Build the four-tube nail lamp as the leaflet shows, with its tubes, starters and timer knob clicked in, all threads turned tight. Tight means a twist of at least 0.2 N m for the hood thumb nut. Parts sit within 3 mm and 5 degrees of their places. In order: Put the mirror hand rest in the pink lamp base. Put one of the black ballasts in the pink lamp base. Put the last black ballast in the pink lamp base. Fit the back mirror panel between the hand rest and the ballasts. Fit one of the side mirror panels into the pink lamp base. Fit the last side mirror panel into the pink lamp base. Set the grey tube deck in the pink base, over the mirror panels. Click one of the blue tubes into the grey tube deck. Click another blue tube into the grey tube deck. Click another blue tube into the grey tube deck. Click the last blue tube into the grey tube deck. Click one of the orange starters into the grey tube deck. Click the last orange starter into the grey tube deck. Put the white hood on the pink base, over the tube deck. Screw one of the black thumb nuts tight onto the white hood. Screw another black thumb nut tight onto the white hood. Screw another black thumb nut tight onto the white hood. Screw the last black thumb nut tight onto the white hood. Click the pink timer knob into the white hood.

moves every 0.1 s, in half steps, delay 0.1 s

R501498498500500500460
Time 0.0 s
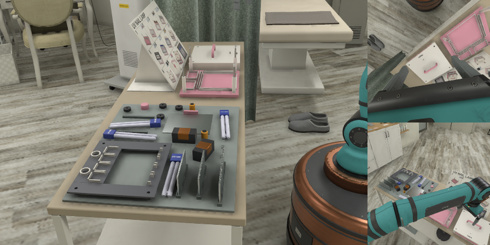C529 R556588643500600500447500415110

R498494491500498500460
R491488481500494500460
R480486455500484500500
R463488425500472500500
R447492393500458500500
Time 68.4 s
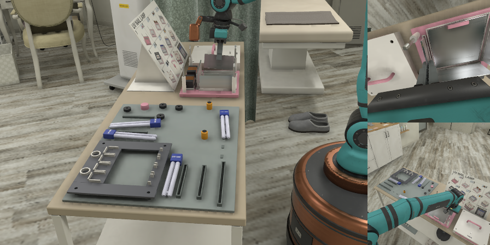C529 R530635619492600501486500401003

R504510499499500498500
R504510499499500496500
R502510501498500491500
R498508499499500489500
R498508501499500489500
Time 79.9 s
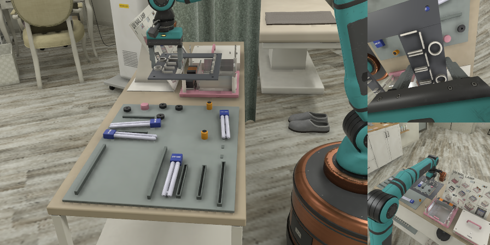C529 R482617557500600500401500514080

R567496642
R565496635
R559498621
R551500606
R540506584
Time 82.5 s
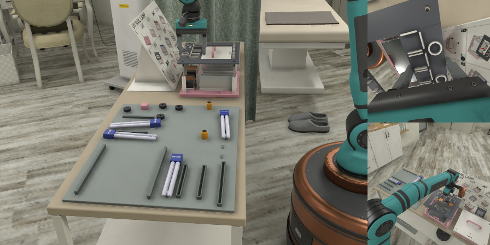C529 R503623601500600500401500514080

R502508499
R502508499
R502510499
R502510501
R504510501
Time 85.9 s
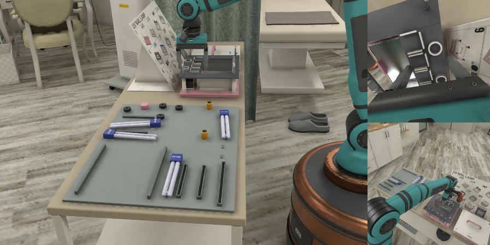C529 R503636601500600500401500514090

R496436491
R488416478
R464410444
R442422413
R421448384
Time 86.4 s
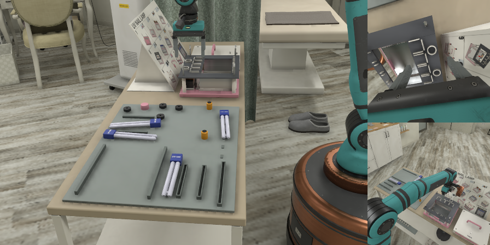C529 R499621595500600500401500514090

R414472373
R412490366500496500500
R412496366500486500500
R410498364499464502500
R410498366499442502500
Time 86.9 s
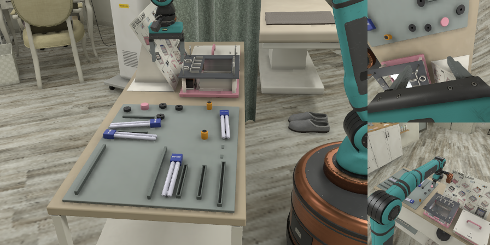C529 R479616566500600501400500509090

R411498368499422502500
R412498371500410500500
R416502374500404500500
R417506376499404502500
R418516379499404502500
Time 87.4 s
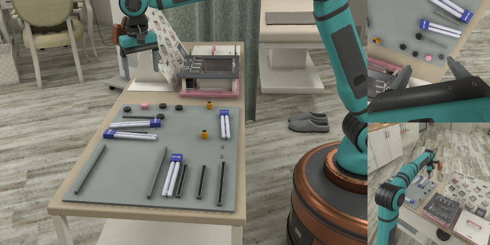C529 R459616537500600502415501448090

R418528381499404502500
R421546384499410502500
R427562392499420502500
R442574413498438501500
R457580433498456501500
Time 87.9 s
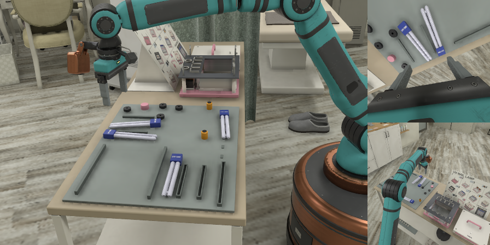C529 R441626510498600502467501406090

R474576459498476501500
R486564477
R494546492
R501530498
R502514501
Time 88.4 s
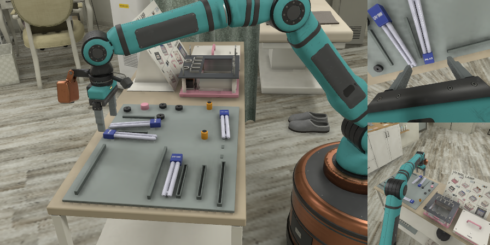C529 R436641503498600500482500402090

hold
hold
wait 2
R502496501500500500460
R502496501500500500460
R502496501500500500467
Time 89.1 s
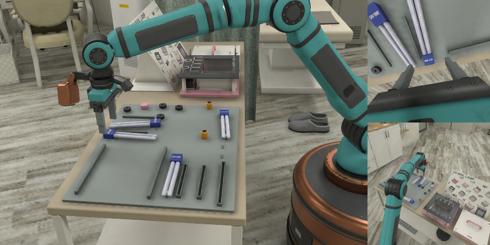C529 R436642503498600500482500402069

hold
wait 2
R502502501
R502510501
R502522501
R504530501
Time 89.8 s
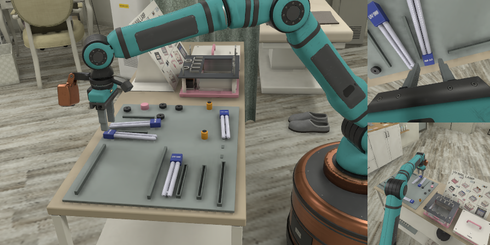C529 R436643503498600500482500402046

R504532501
R502524501
R502512501
hold
hold
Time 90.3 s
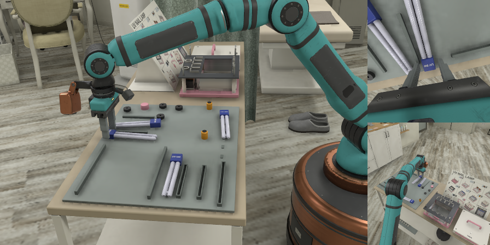C529 R436649503498600500482500402046

hold
hold
R502498501500500500460
R502498501500500500460
R502496501500500500460
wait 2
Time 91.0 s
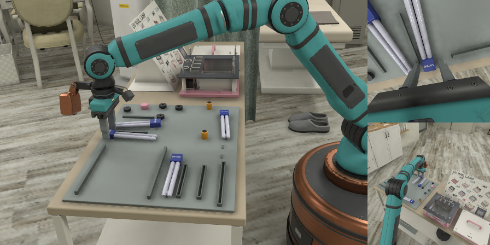C529 R436650503498600500482500402046

R502496501499500502470
hold
hold
hold
hold
hold
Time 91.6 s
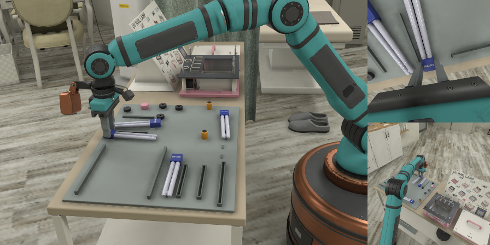C529 R436650503498600500482500402029

R504484501
R505466504
R512432510
R521406523
R541386547
R561382570501498498500
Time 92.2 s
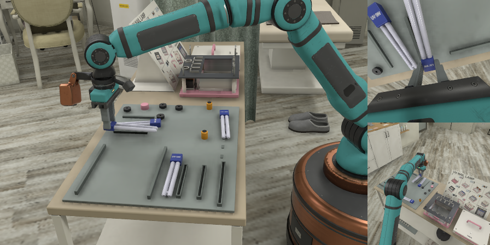C529 R437640504497600500482500402029

R580396592
R591412603
R596432613501498498500
R602446617
R605464620501498498500
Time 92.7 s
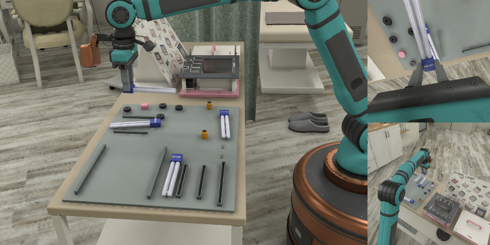C529 R454619524498600500483499402029

R606476622501498498500
R606486624
R606492624501496498500
R608496625
R608498625
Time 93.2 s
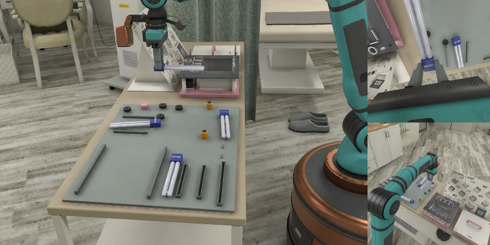C529 R477614552499600499484499401029

R604498622502498499500
R598502616
R584520599
R567540580
R543554552
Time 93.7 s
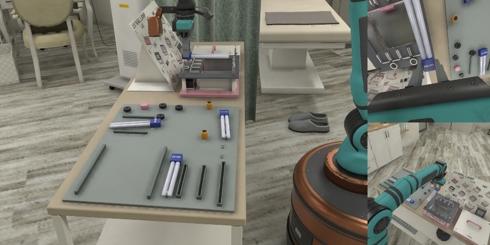C529 R499615578499600500486499401029

R525556528
R511546512
R505530504
R502514501
hold
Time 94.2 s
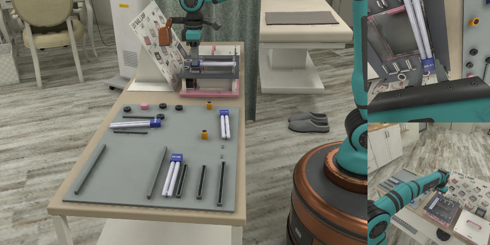C529 R505626585500600500486500401029

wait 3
R502498501
R502500501
R502504501
R502508501
R502510501
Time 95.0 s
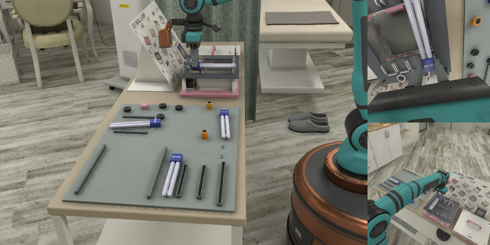C529 R505627585500600500486500401029

R504510501
R504510501
hold
hold
hold
